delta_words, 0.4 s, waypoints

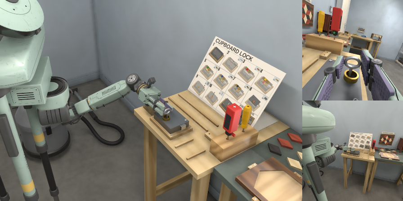R 64 840 1125, 56 0 -83, -80 -22 -55, 35. Base. Camera 932, 0 58 82, 100 0 0

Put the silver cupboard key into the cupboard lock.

R down 1 tipaway 0 open 11
